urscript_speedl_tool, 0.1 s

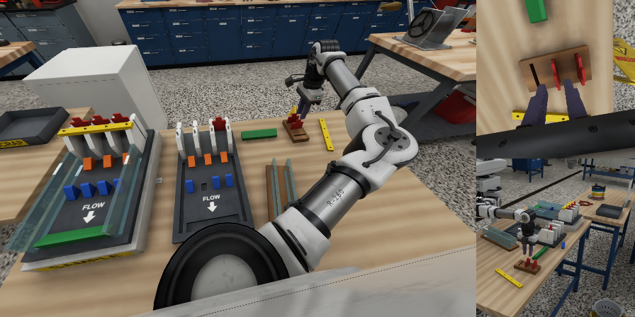R 265 405 563, 0 100 0, -18 0 98, 25. Base. Head -10 52. Camera 509, 0 78 62, 100 0 0

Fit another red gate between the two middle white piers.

speedl(in_tool([-0.002, -0.002, 0.096, 0.00, 0.00, 0.00]), a=5)
rq_move(196)
set_base([0.000, 0.000, 0.00])
set_head([0.00, 0.00])
